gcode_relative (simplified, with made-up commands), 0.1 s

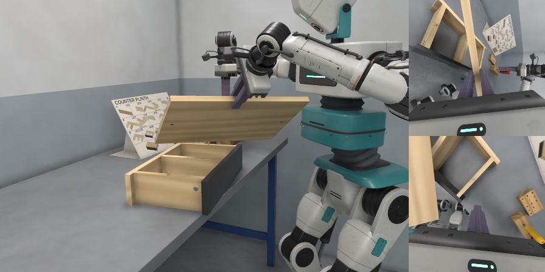R 359 -291 246, 0 0 -100, 0 -100 0, 0. L 473 79 309, 3 -80 -60, -3 -60 80, 18. Base. Camera 846 972 420, -29 -93 -21, -95 30 -3

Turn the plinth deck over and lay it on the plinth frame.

T1 G91 G1 X0.0 Y0.0 Z0.0 A0.0 B0.0 C0.0 S0.2
T2 G91 G1 X-0.5 Y-8.7 Z-14.3 A-4.1 B-0.5 C0.1 S0.0
